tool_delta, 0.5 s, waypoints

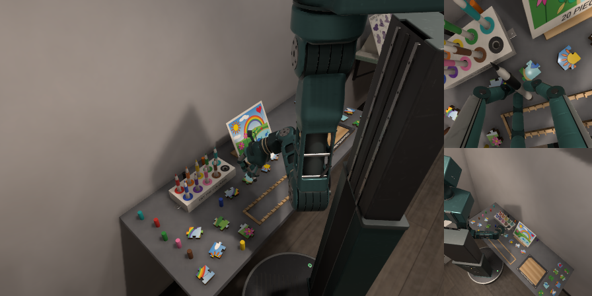R 55 780 789, -29 94 19, 93 32 -16, 13, tips 0 -13 151, 17 10 153, -10 6 151. Base. Camera 873, -4 64 77, 100 7 0

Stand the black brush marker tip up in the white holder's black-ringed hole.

R537402509559529489487t500507497i485492493m509499496 B500500500
